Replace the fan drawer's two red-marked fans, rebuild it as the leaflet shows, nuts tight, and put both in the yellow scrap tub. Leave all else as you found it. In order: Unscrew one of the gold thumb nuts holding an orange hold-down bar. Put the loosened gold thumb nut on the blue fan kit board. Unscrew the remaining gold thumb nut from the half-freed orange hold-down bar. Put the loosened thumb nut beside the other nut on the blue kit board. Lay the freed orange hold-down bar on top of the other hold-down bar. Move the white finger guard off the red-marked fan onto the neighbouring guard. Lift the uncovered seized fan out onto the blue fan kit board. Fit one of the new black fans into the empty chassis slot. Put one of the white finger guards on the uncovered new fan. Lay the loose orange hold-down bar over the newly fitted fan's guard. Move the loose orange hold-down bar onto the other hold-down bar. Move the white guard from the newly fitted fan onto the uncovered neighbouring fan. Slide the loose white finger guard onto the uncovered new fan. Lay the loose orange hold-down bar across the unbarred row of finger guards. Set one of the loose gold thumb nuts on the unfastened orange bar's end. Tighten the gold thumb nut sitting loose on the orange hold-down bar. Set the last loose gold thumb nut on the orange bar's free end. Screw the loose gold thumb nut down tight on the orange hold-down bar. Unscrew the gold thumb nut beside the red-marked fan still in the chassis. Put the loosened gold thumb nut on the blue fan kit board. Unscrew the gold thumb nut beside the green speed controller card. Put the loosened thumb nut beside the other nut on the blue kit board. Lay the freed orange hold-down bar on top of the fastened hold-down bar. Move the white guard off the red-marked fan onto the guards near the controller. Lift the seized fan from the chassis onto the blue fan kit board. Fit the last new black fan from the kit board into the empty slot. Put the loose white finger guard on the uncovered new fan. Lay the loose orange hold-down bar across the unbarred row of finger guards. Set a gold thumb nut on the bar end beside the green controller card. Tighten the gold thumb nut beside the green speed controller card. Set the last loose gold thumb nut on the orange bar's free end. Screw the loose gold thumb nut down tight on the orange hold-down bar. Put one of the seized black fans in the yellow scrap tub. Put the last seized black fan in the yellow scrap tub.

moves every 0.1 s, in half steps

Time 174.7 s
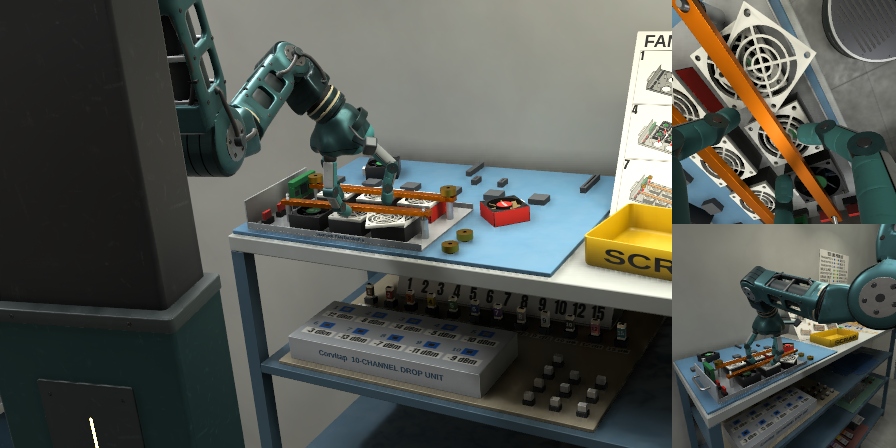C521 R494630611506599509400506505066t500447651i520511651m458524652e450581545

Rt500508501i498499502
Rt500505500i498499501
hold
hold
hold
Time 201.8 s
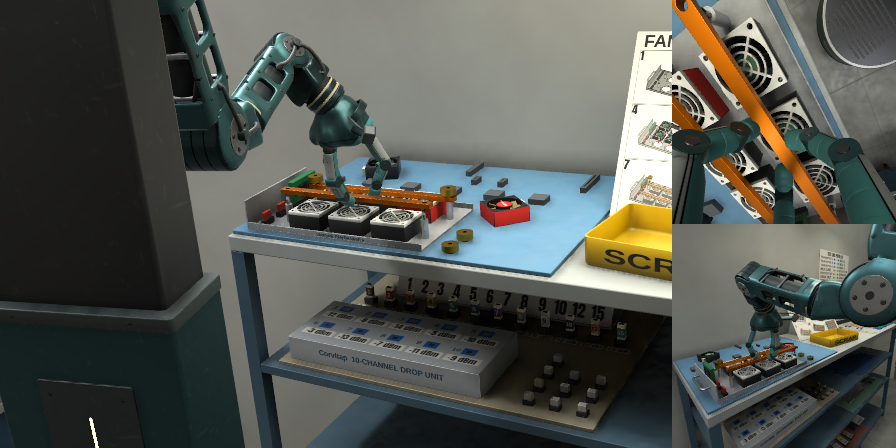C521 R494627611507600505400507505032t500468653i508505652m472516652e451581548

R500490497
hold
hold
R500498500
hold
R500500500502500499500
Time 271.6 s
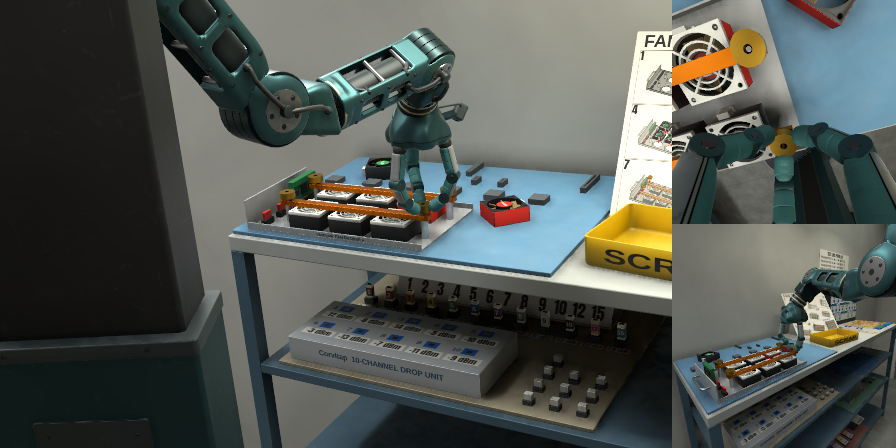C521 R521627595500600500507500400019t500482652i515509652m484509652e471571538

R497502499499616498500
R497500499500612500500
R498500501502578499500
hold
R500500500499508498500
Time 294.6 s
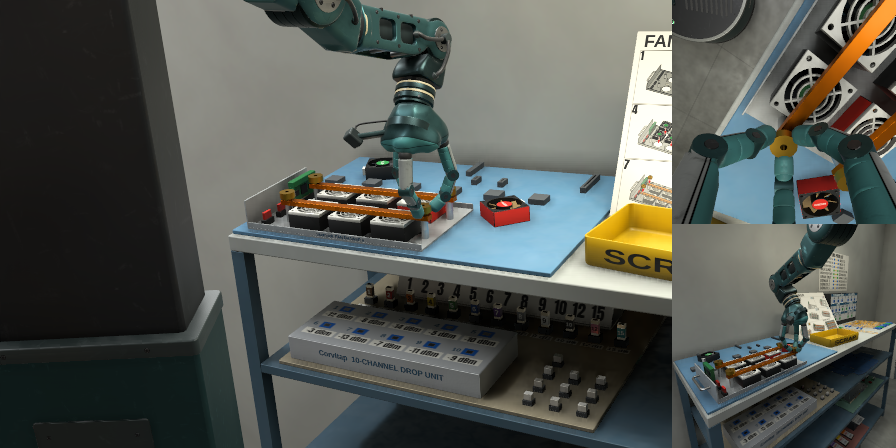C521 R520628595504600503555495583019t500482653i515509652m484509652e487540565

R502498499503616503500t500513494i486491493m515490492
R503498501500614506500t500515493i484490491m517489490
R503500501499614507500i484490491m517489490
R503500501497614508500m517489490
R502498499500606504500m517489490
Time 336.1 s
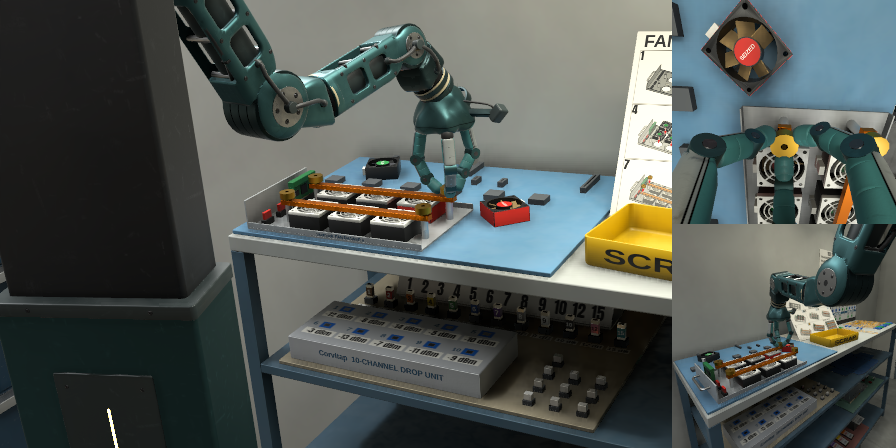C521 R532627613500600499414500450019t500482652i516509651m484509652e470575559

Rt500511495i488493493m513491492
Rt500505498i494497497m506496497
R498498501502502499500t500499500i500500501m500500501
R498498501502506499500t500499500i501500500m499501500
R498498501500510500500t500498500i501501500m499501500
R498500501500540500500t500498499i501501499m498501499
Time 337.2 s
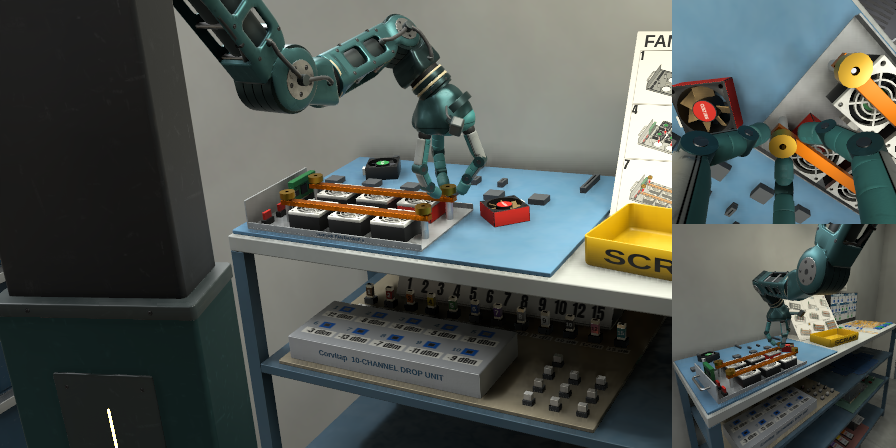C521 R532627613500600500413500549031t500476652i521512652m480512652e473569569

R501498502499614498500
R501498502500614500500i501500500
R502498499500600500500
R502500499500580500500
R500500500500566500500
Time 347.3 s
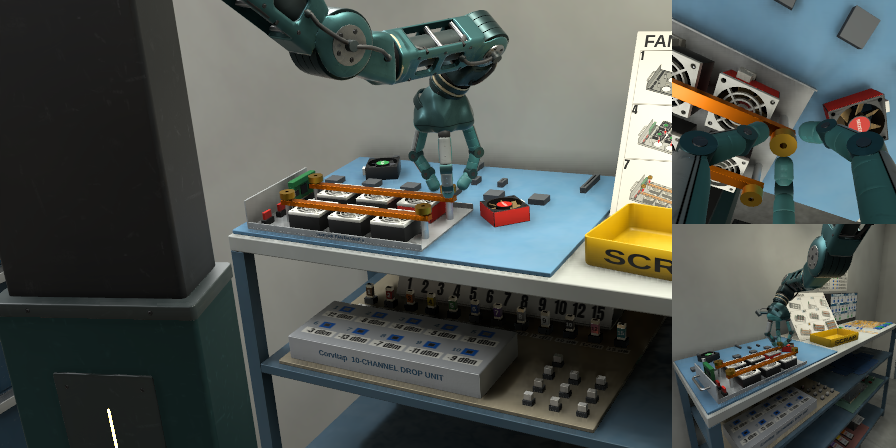C521 R533627613499600499574499432032t500475652i521512652m479512652e493559566

R500500500501612497500
R497500499501616497500
R497498499501614497500
R498500501500614500500
R500500500500616500500
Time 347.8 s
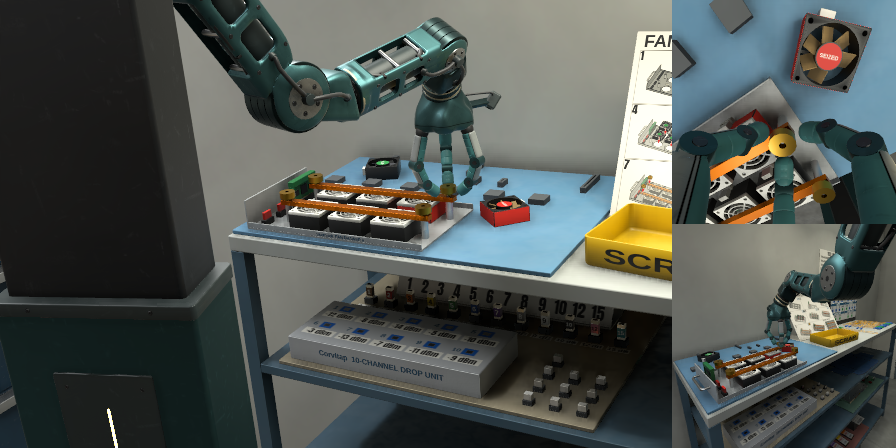C521 R532627612499600499479499402032t500475652i521512652m479512652e477572557

R499500503501610497500
R499500503501572497500
R499500503502530499500
R500500500500506500500
hold
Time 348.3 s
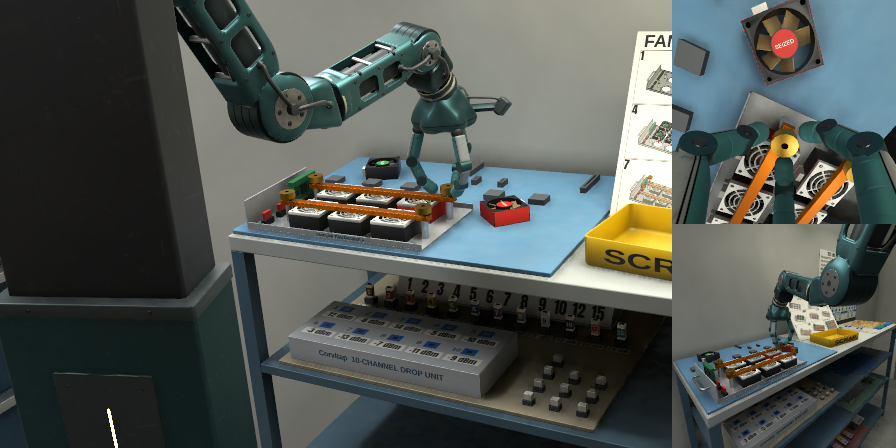C521 R532627613500600500440500420032t500475652i521512652m479512652e471575557

Rt500502500i498499500m501499500
R499500498500498500500t500504500i496498500m503498500
R499500498500496500500t500504500
R499500498500496500500t500504500i496498500m503498500
R500500500500494500500t500504500i496498500m504498500
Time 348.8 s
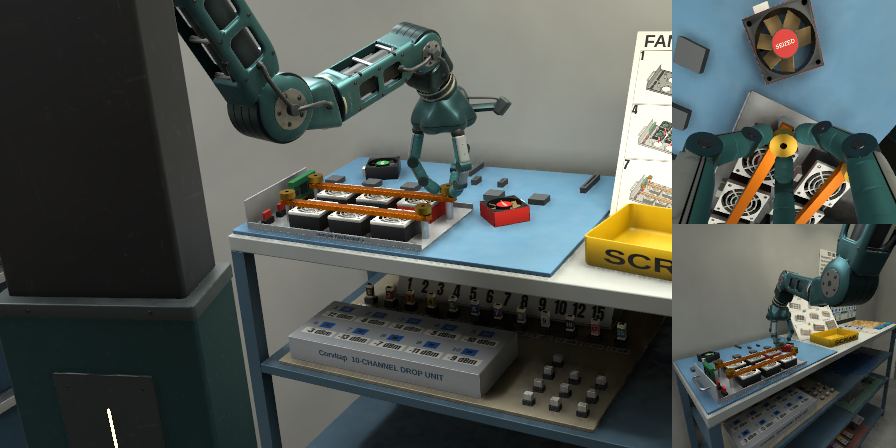C521 R532627613500600500442500418024t500479652i517510652m482510652e471575557

R500500500500492500500t500499500i496498500
R500500500500488500500t500499500i495497500m499500500
R499500498498452501500t500505498i494497497m505497497
R500502500498410501500t500511496i489494493m511494494
R501500502501386502500t500514494i486492491m515491492
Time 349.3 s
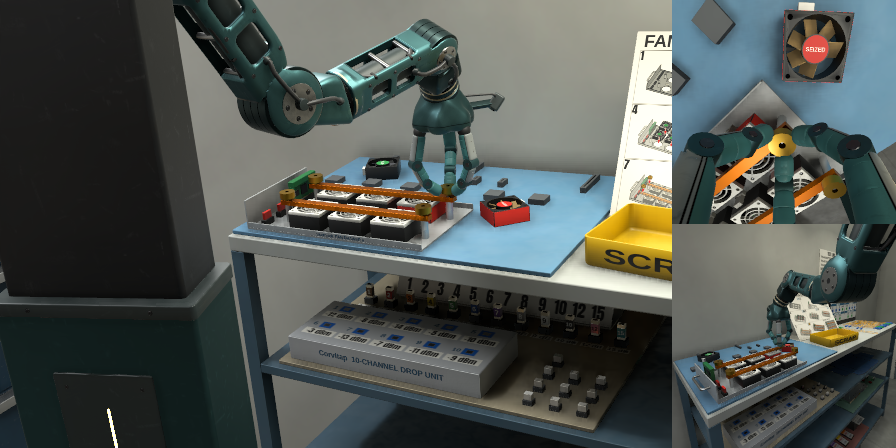C521 R532627612500600498473498404021t500480652i515509652m484509651e475574557

R501500502501378502500t500514494i485491491m515491492
R501500502501376502500
R501498502501376502500m514492493
R501498502501376502500
R499500503501376502500
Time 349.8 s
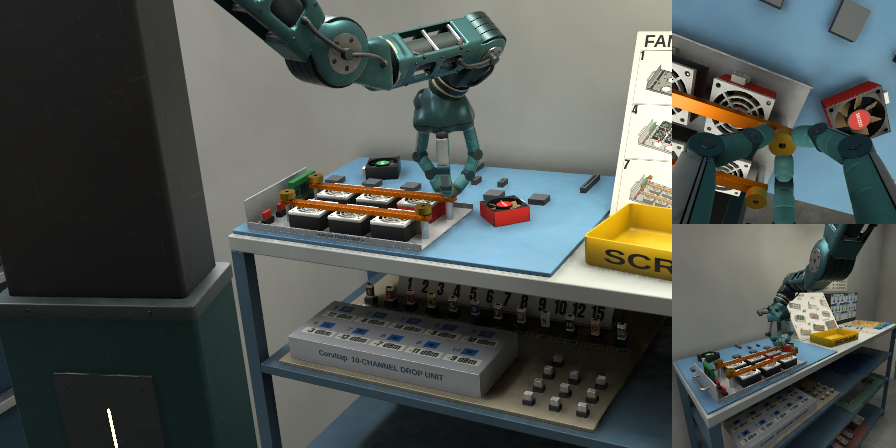C521 R533627613500600499582499442019t500481652i514508652m485509651e491561565

R498500501500380500500
R498498501501384497500
R497498499502384492500e534408564
R497498499504380491500e512422556
R496498498500378493500
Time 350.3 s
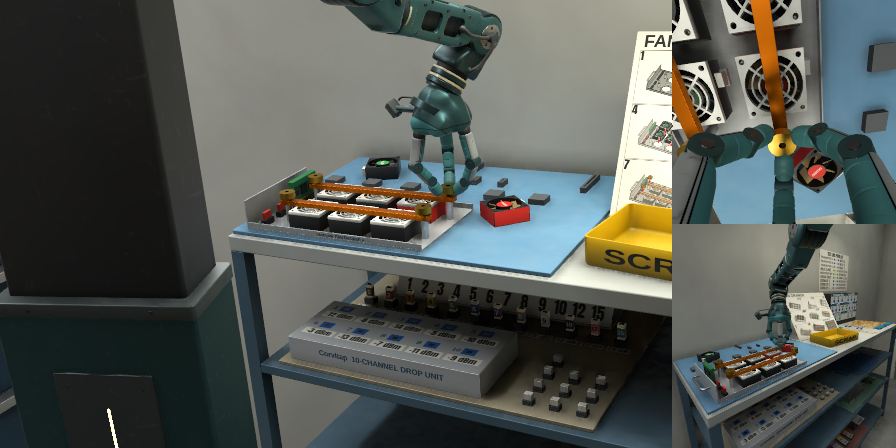C521 R533627613505600504590494544019t500481652i515508652m485509652e501538580

R497500499497376495500e470510527
R499500498495378499500
R499500498490380503500
R500500500490390503500
R499500498492404502500
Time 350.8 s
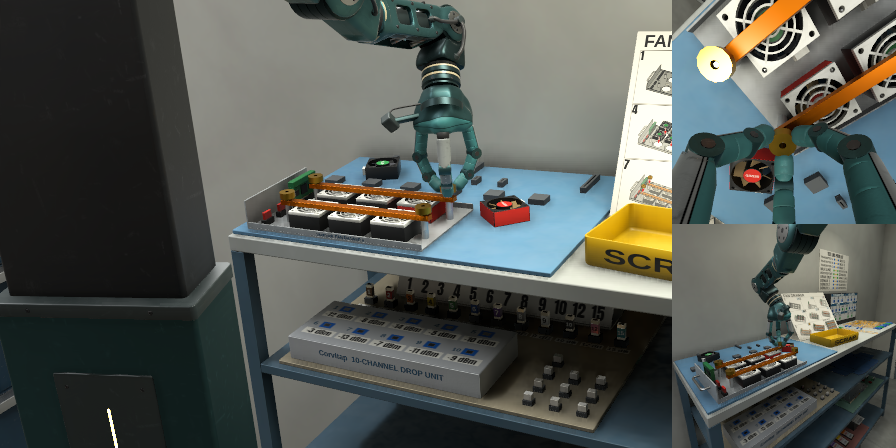C521 R532627613500600501506499600019t500481652i515508652m485509652e493542586

R499500498496414500500
R501500497498408501500
R501500497500394500500
R501500497500382500500
R501500497500378500500
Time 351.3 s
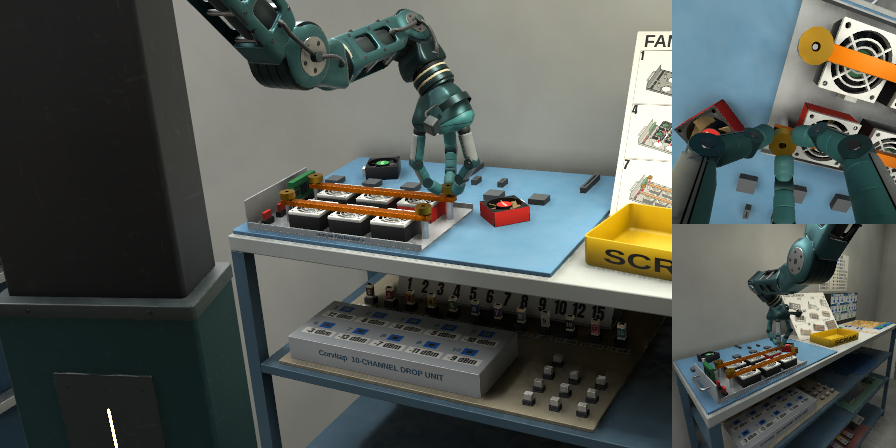C521 R532627613499600499423500564019t500481652i515508652m485509652e478563576

R501500497500376500500
R501500497503376501500
R501500497503378501500
R502500499503382501500t500514493i486491492m515493492
R502500499502402499500
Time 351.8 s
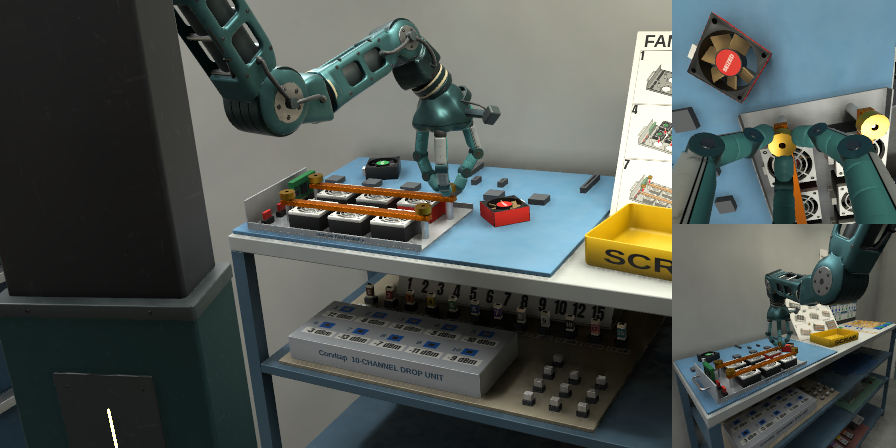C521 R532627613500600499407499463019t500481652i514508652m484509652e470574561

R503496501502446499500
hold
R501496502
Ri487492492m515493492
Rm515493492
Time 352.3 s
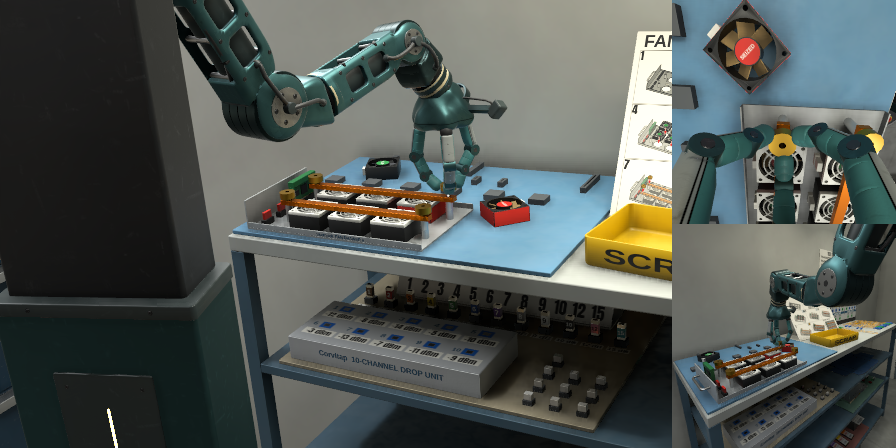C521 R532626613500600499414500449019t500481652i514508652m485509652e469575559

Rm515493492
R502494499i487492493m515493492
R501476495500506500500i487492493m515493492
R498466478500524500500i487492493m515493492
R492478449500556500500i487492493m515493493
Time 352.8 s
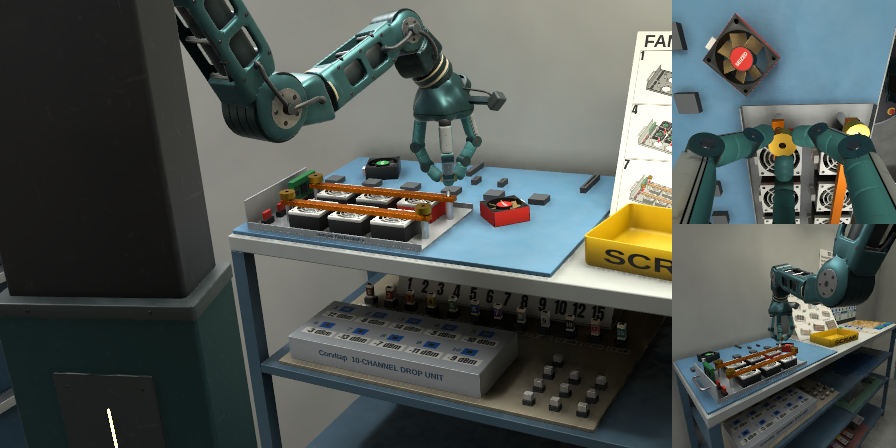C521 R532621609500600499408500461019t500481652i515508652m485509652e469575558

R488492421500584500500i487492493m515493493
R486498406500602500500i487492493m515493493
R485502402500610500500i487492493m515493492
R486510403498608501500i487492493m515493492
R490524417497590499500i487492493m515493492
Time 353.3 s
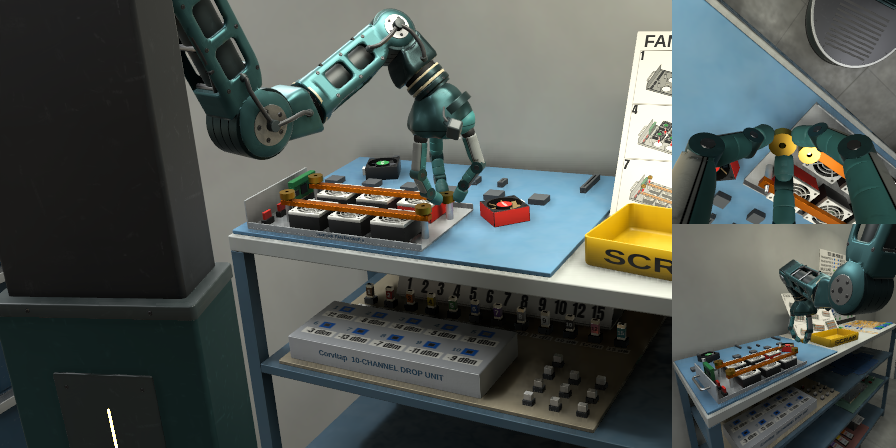C521 R529622585500600500412500548019t500481652i515508652m485509652e465578552

R495544445497560499500i487492493m515494492
R497558472498532501500i487492493m515494492
R498562489t500515493i487492493m515494492
R496556498i487492493m515494492
R497542499i487491493m515494492
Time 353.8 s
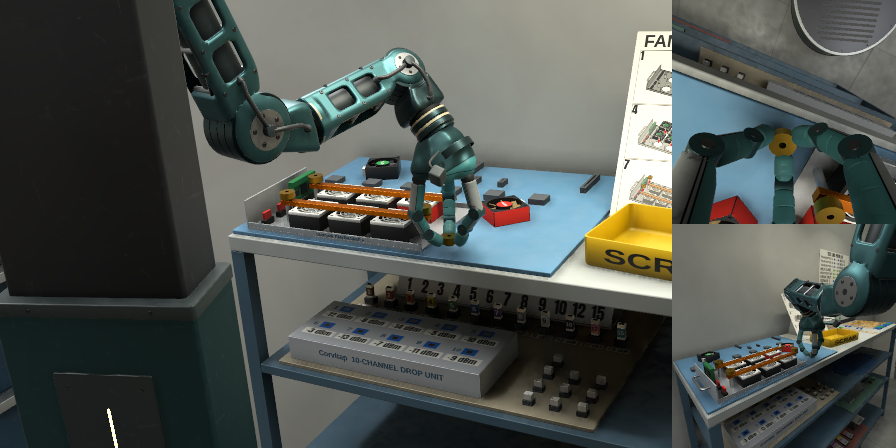C521 R528635580500600500424500565019t500481652i515508652m485509652e464579550

R498526501i487491493m515494493
Ri487491493m515494493
R500502500i487491493m515494493
Ri487491493m515494492
Ri487491493m515494492
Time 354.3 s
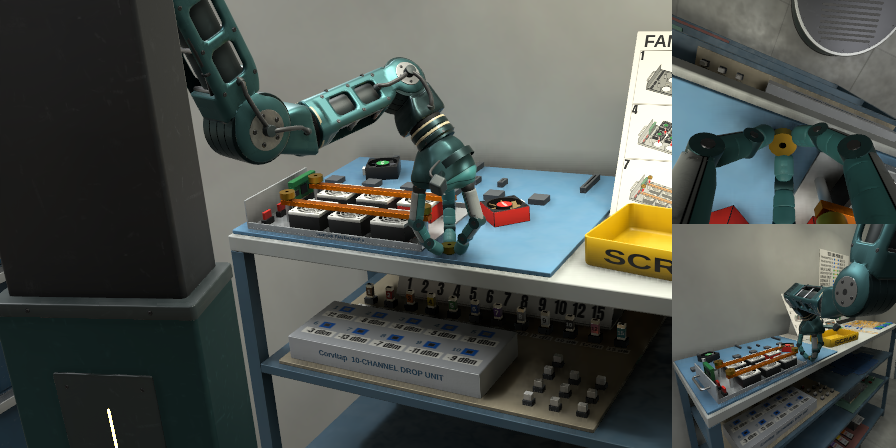C521 R528639580500600499424500565019t500481652i515508652m485509652e464579550

Rt500509496i492495496m509496496
Rt500502499i499499499m502499499
Rt500499500i501500500m499500500
Rt500499500i501501500m499501500
Rt500498500i502501500m498501500
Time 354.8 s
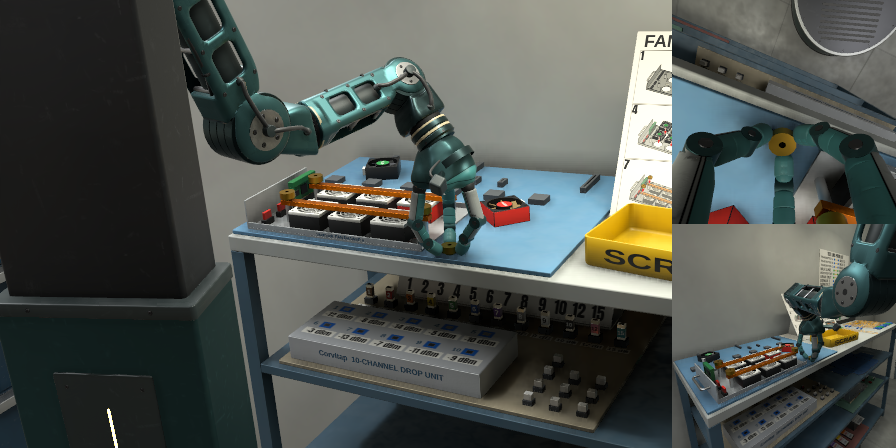C521 R528639580500600499424500565024t500479653i516509652m483510652e464579550

Rt500498500i502501500m498501500
Rt500495500i506503500m495503500
hold
hold
hold
hold
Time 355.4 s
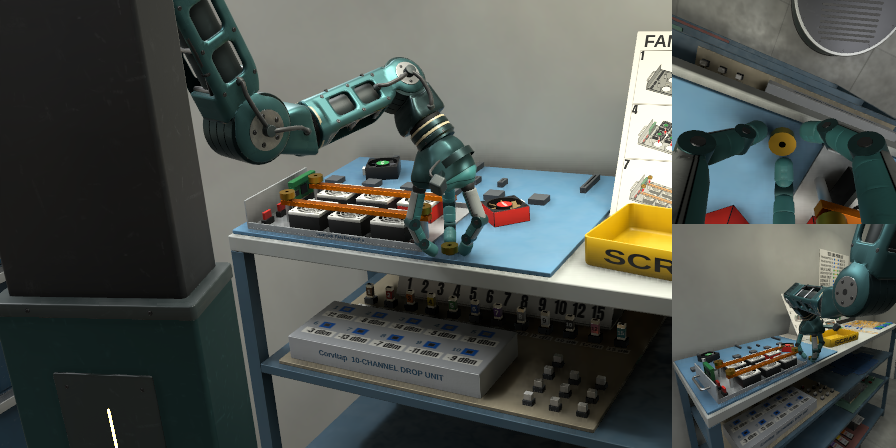C521 R528638580500600499424500565035t500473653i522513652m478513652e464579550

hold
R500490500
R500466500
R500442500
R500430500
R499426505
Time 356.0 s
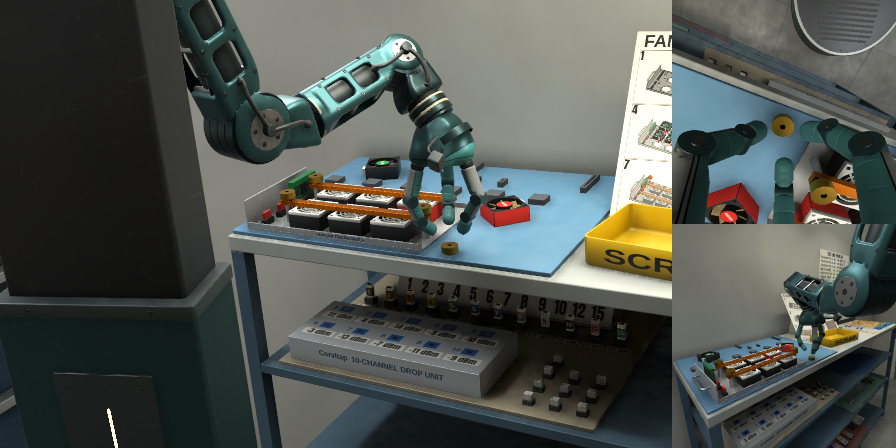C521 R528630580500600500424500565036t500473653i522513652m478513652e464579550

R490430515
R479438531500498500500
R464454549498496501500
R451468567498492501500
R440480583500492500500
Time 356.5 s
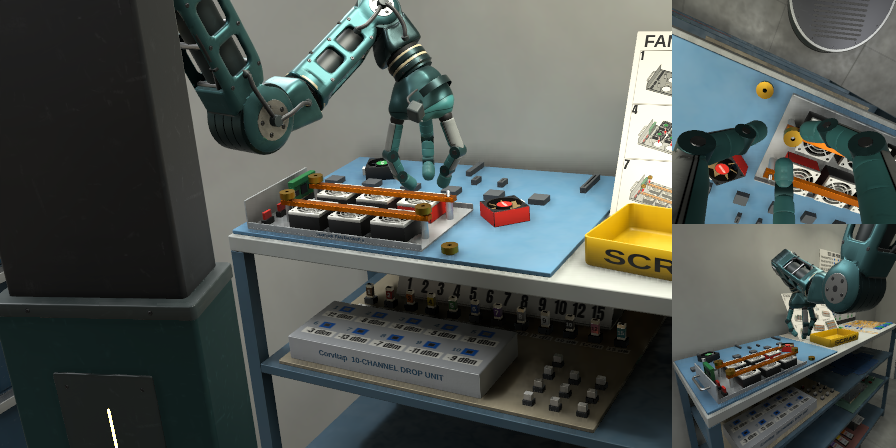C521 R521614590500600499422501563036t500473653i522513652m478513652e464578556

R433490591500492500500
R431498595501490502500
R433500594501490502500
R432502592501490502500
R432500592502490499500
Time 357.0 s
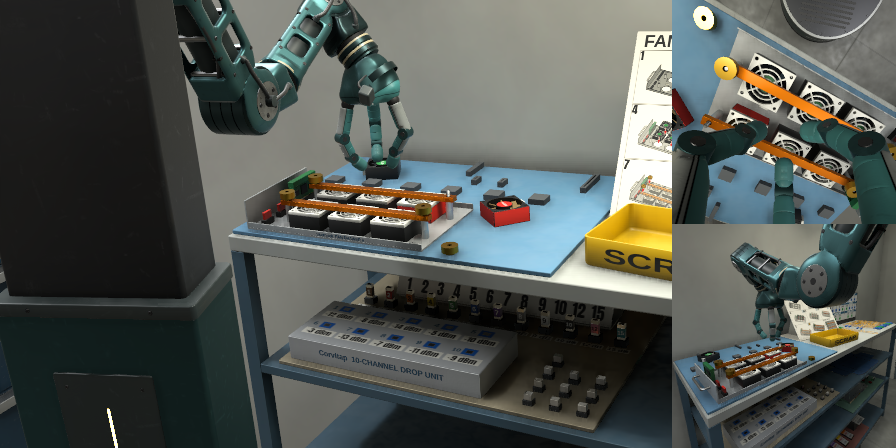C521 R503613614500600499417501556036t500473653i522513652m478513652e460574568

R432500592502492499500
R431500595503492501500
R431500595501490502500
R435506590499490503500
R442516579499492503500
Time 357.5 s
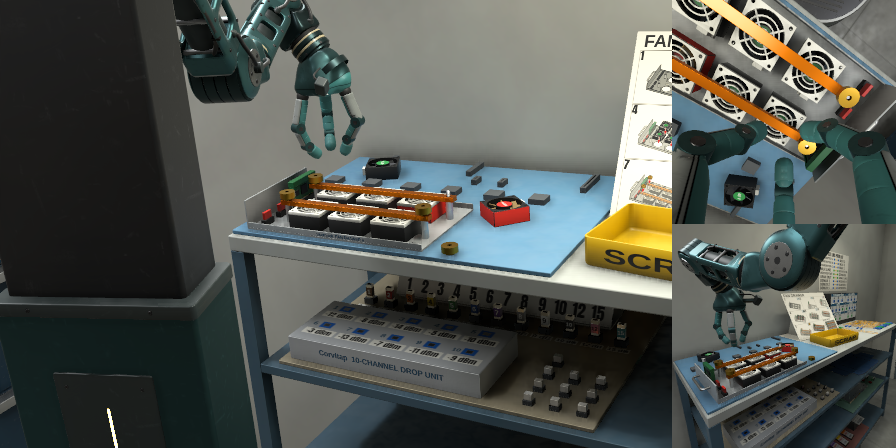C521 R485613639500600499413501549036t500473653i522513652m478513652e455565584

R456528559501494502500
R474542534
R489544513
R498526504
hold
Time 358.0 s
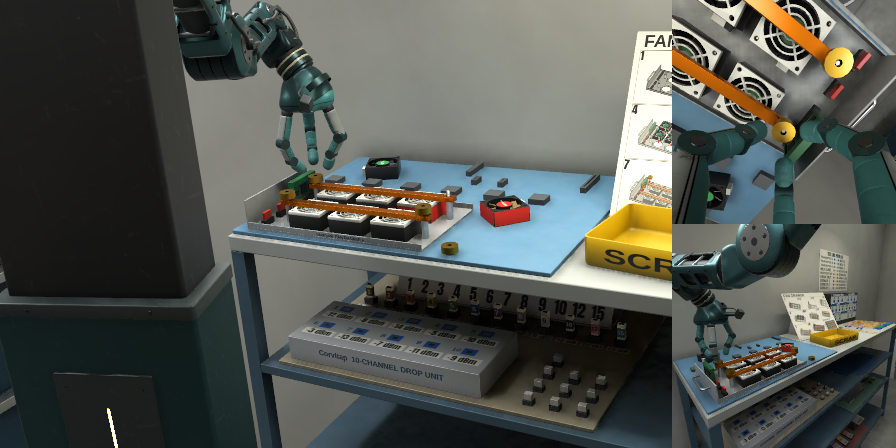C521 R479622647500600499412500547036t500473653i522513652m478513652e452560591

hold
hold
R500504500500526500500
R500508500502556499500
R503510501501578497500
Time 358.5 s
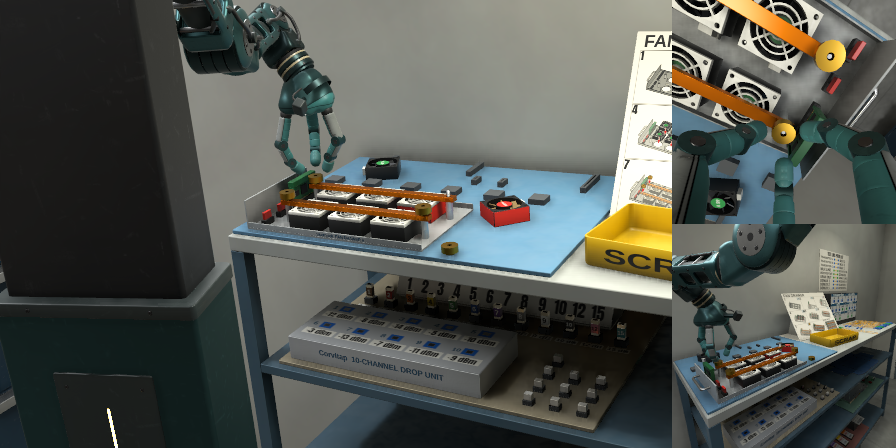C521 R479623647500600500422500562036t500473653i522513652m478513652e453557594

R503510501500588500500
R503508501503596501500
R502508499507602500500
R501504497507606500500
R500502496507608500500
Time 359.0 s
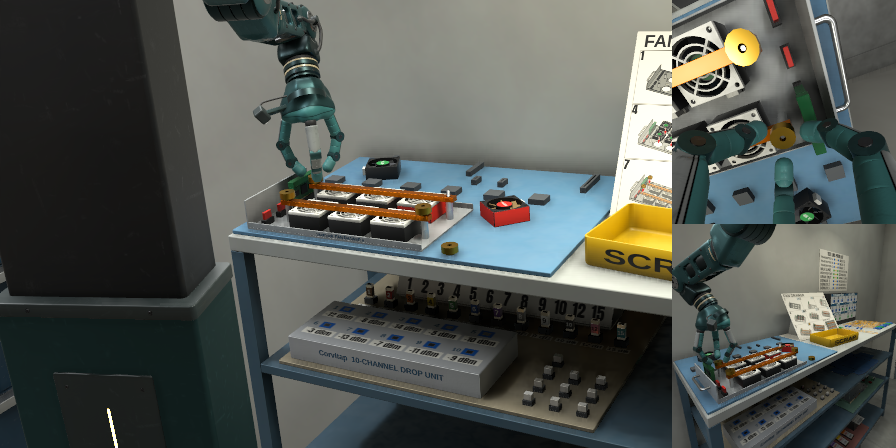C521 R479625647501600504498496600036t500473653i522513652m478513652e462540604

R502498499504606502500
R501502497499606505500
R501498502497608507500
R500502500494608506500
R500500500496604505500
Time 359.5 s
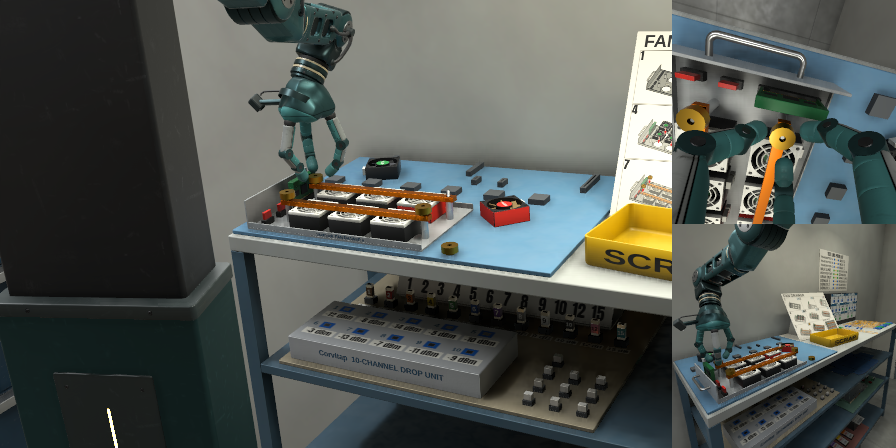C521 R479625647502600501582498558036t500473653i522513652m478513652e469545599

R500498500498600504500
R501500497501598502500
R501500497500604500500
R499502498500606500500
R499500498500606500500
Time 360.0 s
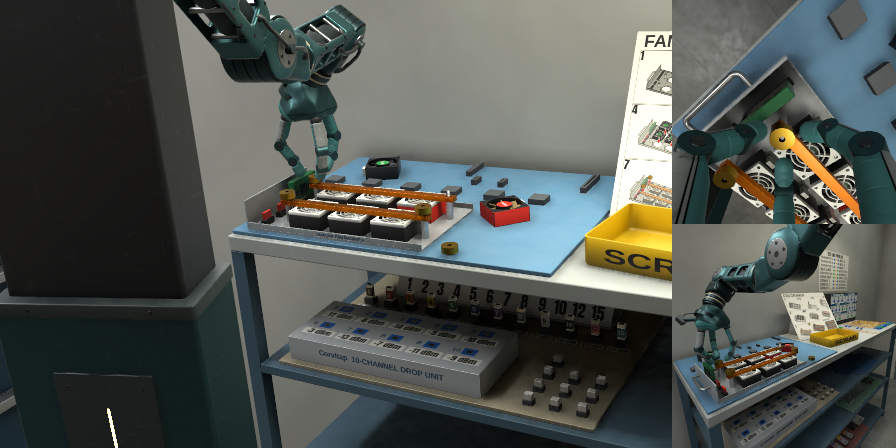C521 R479625647501600500595499469036t500473653i522513652m478513652e467563583

R499500498500606500500
R499500498502608499500
R497502499502608499500
R497506499500606500500
R498508501500594500500
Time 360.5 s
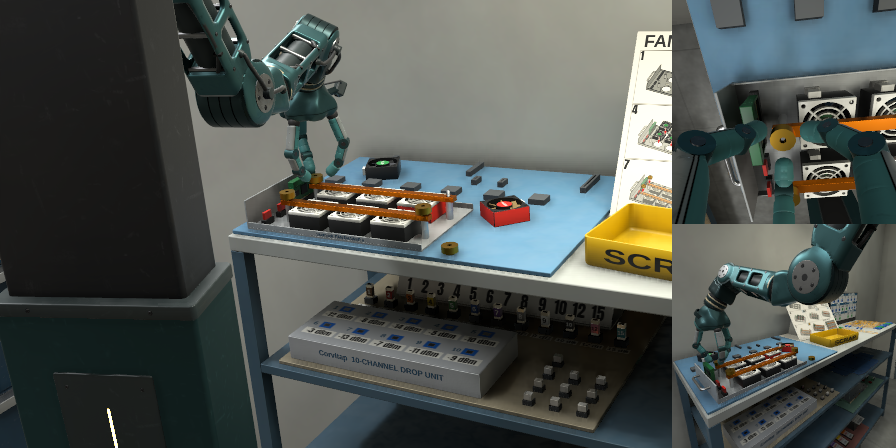C521 R479626647500600499528499404036t500473653i522513652m478513652e458573570

R499508503502576499500
R498506501502550499500
R500502500500524500500
hold
hold
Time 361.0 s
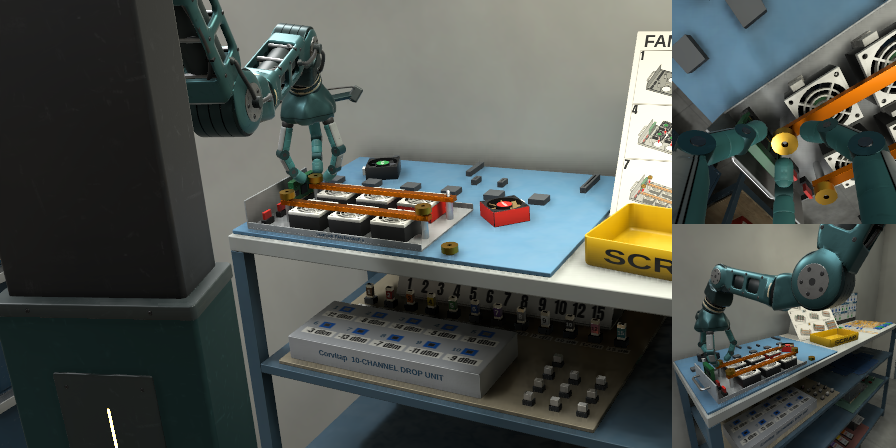C521 R479627647500600500489500401036t500473653i522513652m478513652e455575568

hold
R499502498500498500500t500505500i496498500m504498500
R499502498500496500500
R499500498500494500500t500505500i496498500
R500500500500494500500t500505500i496497500m504498500
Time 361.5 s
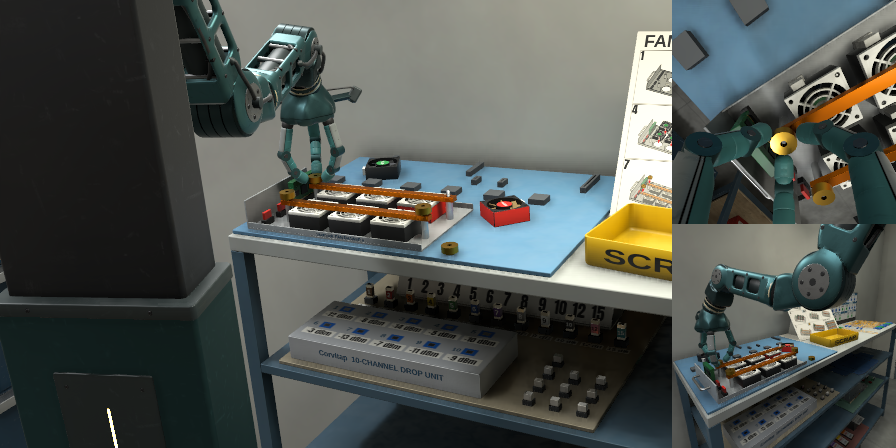C521 R479627647500600500492500400027t500479653i519511652m481511652e455575568

R500500500500494500500t500505500i496498500m504498500
R500500500500484500500t500505500i496497500m504498500
R500500500498446501500t500501499i499499499m501500499
R500502500498408501500t500510495i488493493m511494494
R500502500500386500500t500518490i478487486m521488487
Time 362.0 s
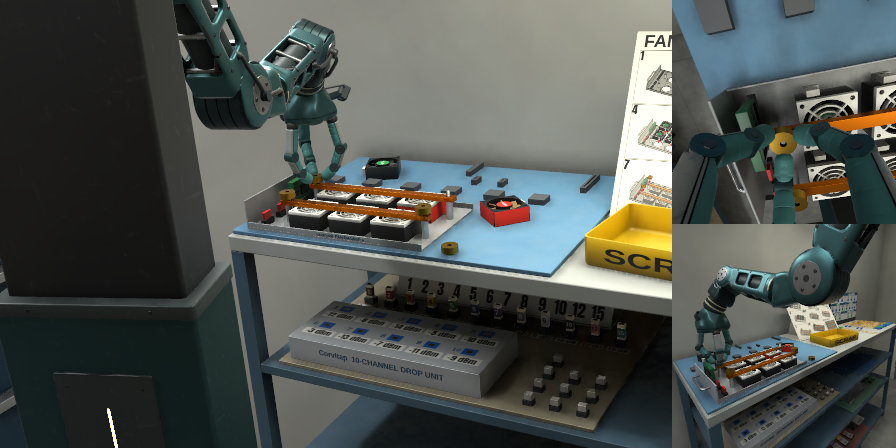C521 R479627647500600499538499408020t500482652i516509652m484509652e458573570

R500500500500378500500t500524486i472484480m527484481
R500498500500376500500i473484481
R500498500499376503500i474485482m526485482
R502498499499376503500t500522488
R502498499500376500500
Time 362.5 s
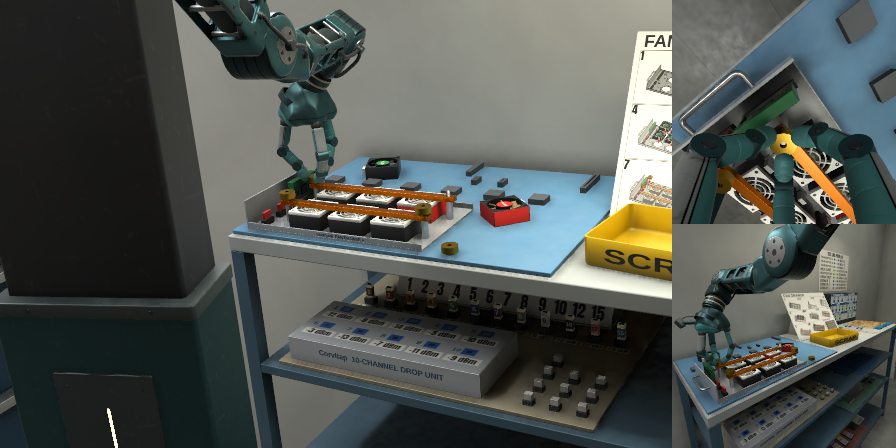C521 R479627647500600500599499483018t500483651i515508651m484509651e468560585

R502498499502378499500
R502498499503382498500
R502498499504380495500e494404569
R502500499507378491500
R502498499505376492500e467476527
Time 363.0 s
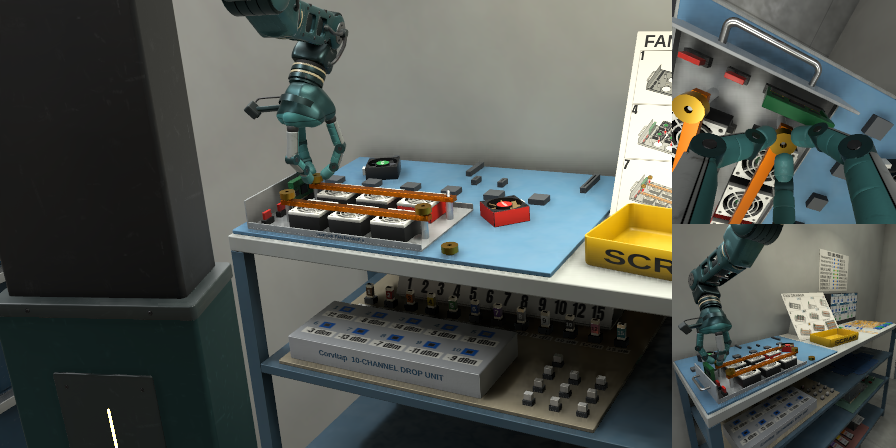C521 R479627647502600505551494586018t500483651i514508651m484509651e468541602

R503500501500376493500
R503500501495376496500
R504502502491378496500t500521489i480488487m524485484e460520499
R504508502491390496500t500516492i478487485m522487485
R504508502495408499500t500516491i477487484m523487484
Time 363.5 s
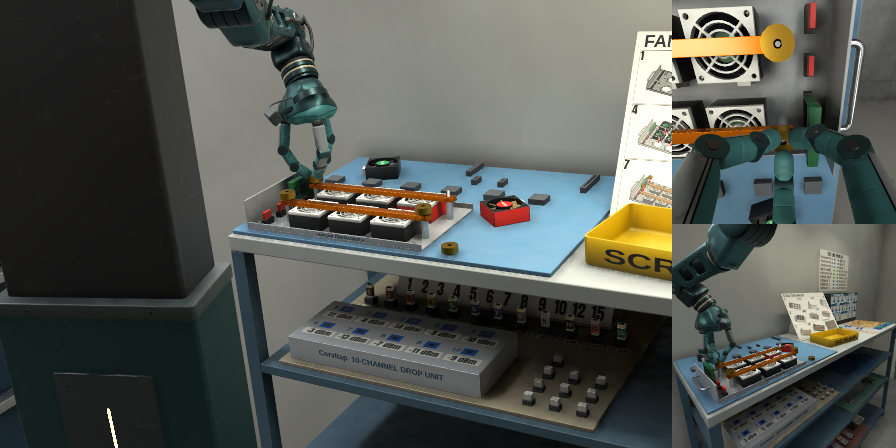C521 R479626647500600501458499591011t500487650i512507650m487508650e458544603

R503508501497420499500t500517490i477486483m524486483
R503508501499410498500
R503508501502392499500
R503508501502380499500
R501508502502376499500
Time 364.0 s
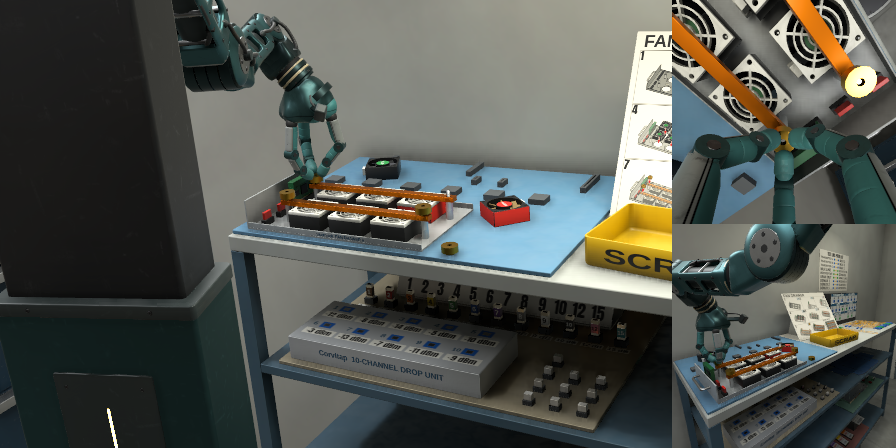C521 R479626647500600499401500514011t500487650i512507650m487508650e451563587

R501508502502376499500
R501508502503376501500
R501508502501378502500
R501508502501382502500
R501508502503406501500
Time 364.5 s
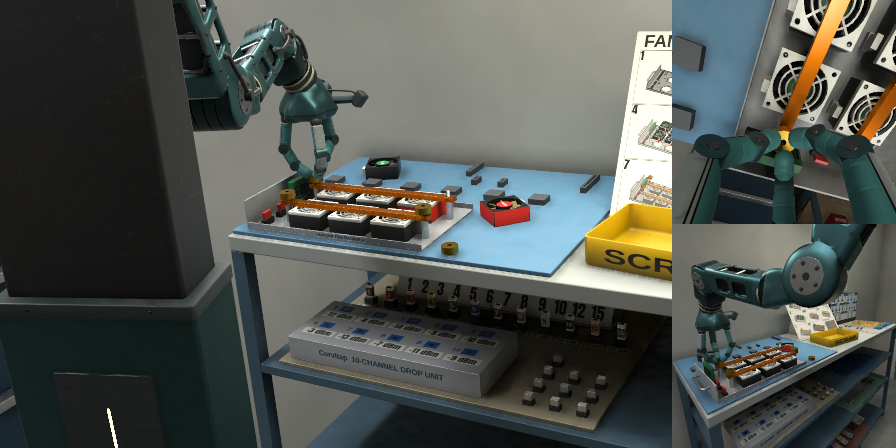C521 R479626647500600498433499426011t500488650i512507650m487508650e452573571

R501508502504448500500
hold
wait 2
R499510503t500515491i479488485m522487485
R499510503501502502500t500506496i489494493m512493493
R499508503501504502500t500493501i503502500m498501500
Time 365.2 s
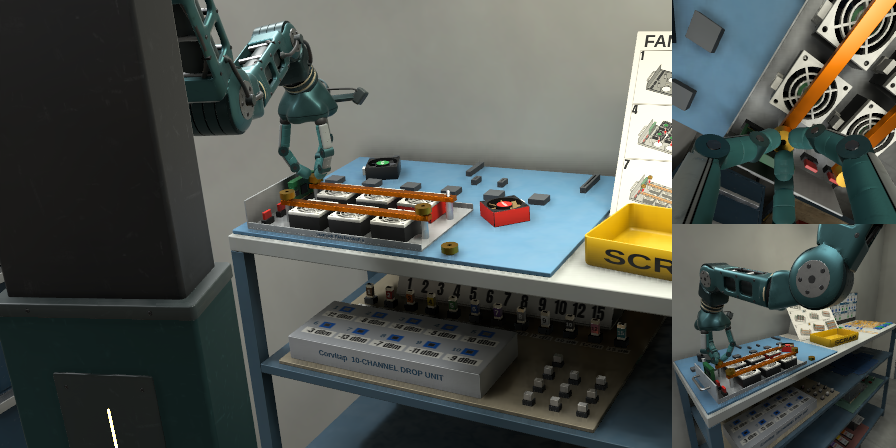C521 R479626647501600500452500412011t500487650i512507650m487508650e453574569

R501504502t500488502i509505502m492505502
R499504503500506500500t500486504i511506503m490506503
R498502501500516500500t500488503m490506503
R497498499502554499500t500497501i504502501m493504502
R497492499502592499500t500501500m498501501
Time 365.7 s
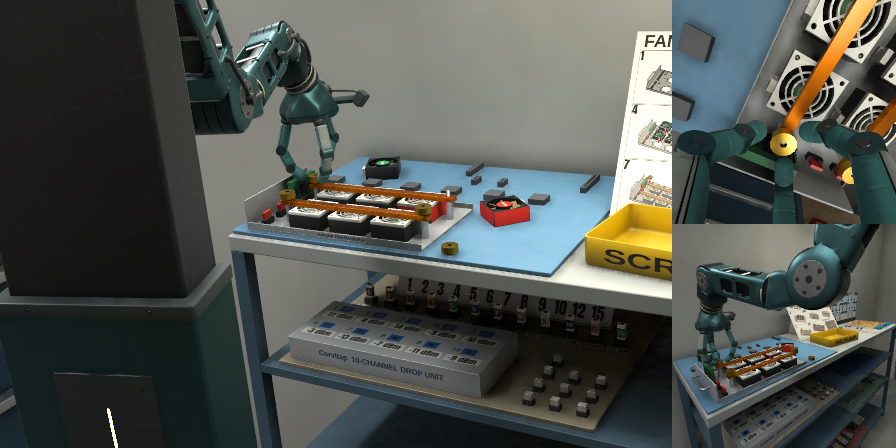C521 R479626647500600499437499423036t500473653i522513653m478513652e452574570

R498494501502610499500
R498498504502616499500i499500500m501499500
R499500503500616500500
R502500503500616500500
R501500502499614498500m501499500
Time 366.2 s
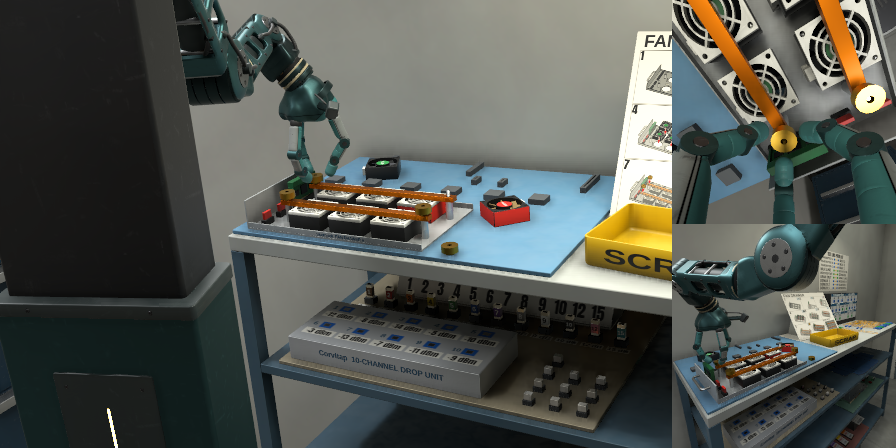C521 R479626647500600500401500514034t500475653i522512653m477513653e451565584

R500498500499614498500
R500498500500610500500
R501500502500604500500
R500500500504604500500
R501498497510610501500
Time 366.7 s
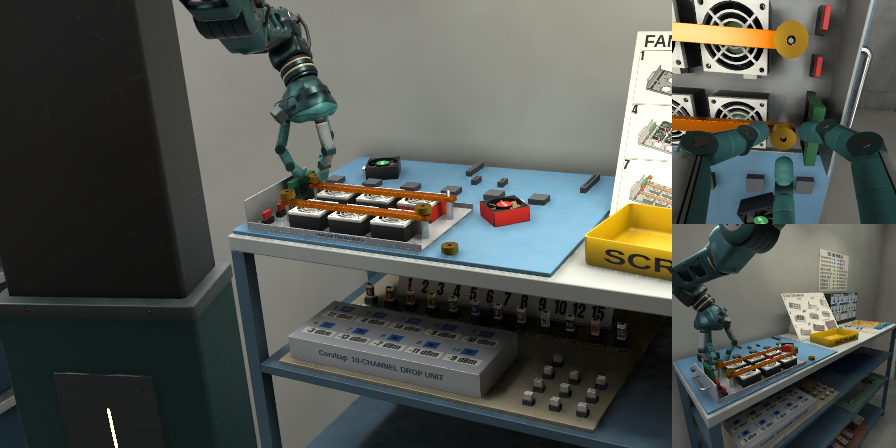C521 R479625648501600502457499590033t500475653i521512653m478513653e458546602

R501500495510614501500
R502500496508614502500
R501500497503616505500
R500502500500614507500
R501500502495616508500
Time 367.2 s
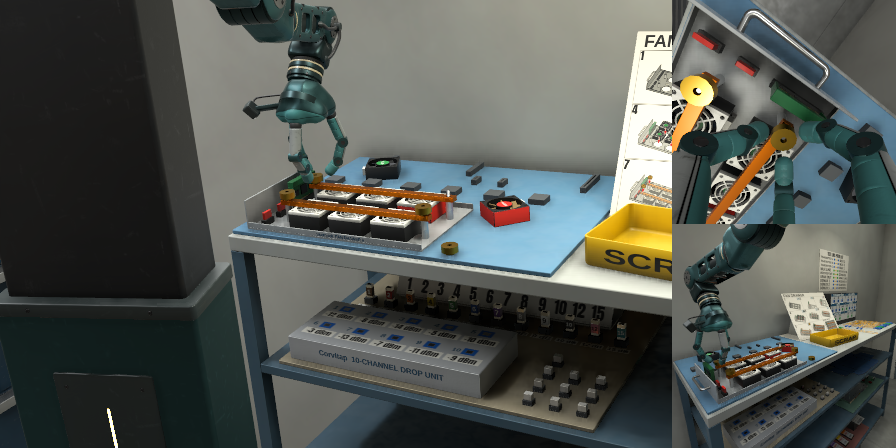C521 R479625647503600505555494583033t500475653i521512653m478513653e467543601

R501500502492616507500
R503500501494612506500
R501502497498610504500
R500502496499612503500
R498500497500614500500
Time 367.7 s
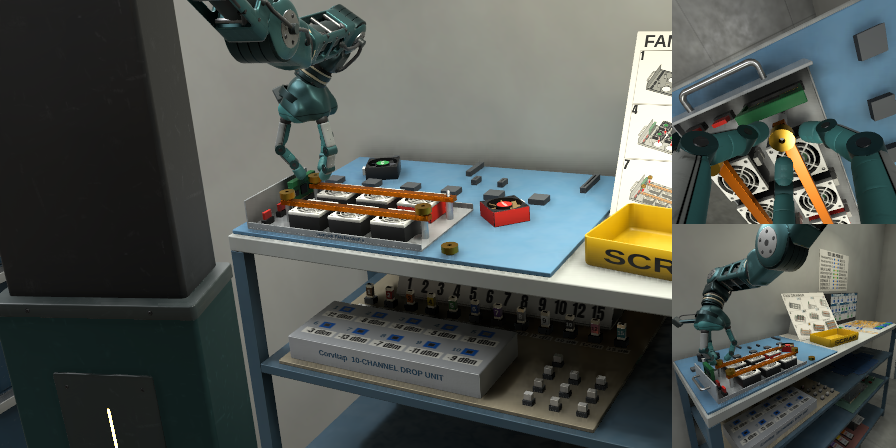C521 R479626647500600500600500496033t500475653i521512653m478513653e469558588

R499500498500614500500
R497500499500614500500
R498500501502614499500
R499500498502616499500
R499504498502616499500
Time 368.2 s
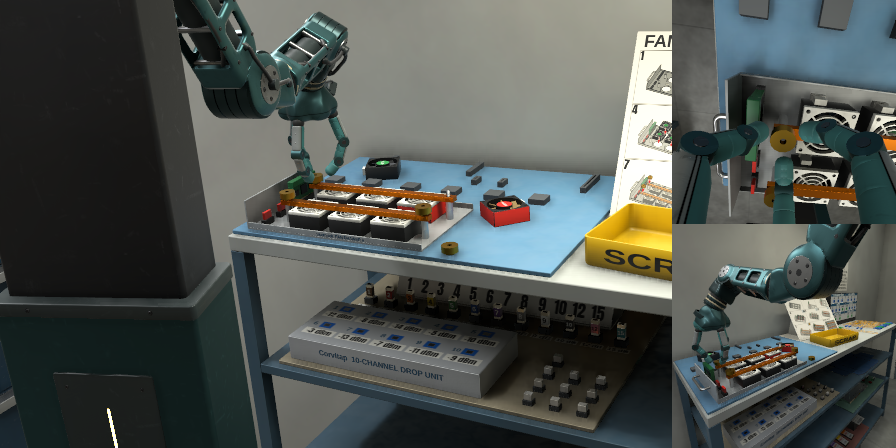C521 R479626647500600499547499412033t500475653i521512653m478513653e460572572

R499510498500614500500
R498512501502584499500
R499506503502542499500
R499502503
hold
